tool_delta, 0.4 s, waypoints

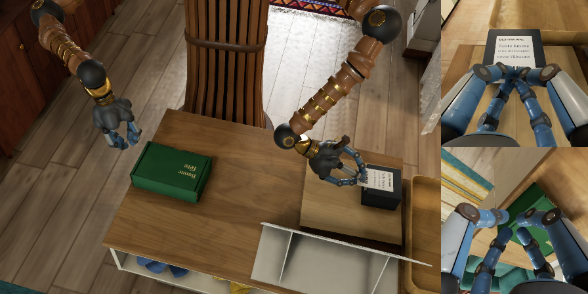R -297 1134 922, 22 97 -7, 92 -23 -31, 23, tips 0 -25 177, 17 0 177, 0 18 177, -17 0 176. L 457 1180 820, 86 47 -19, 17 -62 -76, 5, tips 0 13 178, 14 2 178, 0 -11 178, -11 0 178. Base. Camera 2119, 1 78 62, 100 -1 0

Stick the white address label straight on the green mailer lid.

R500500500499500500488t500505500i499500499m500498499r502500500 L500500500501499500495t500492496i490496494m500510494r510501494 B500500500
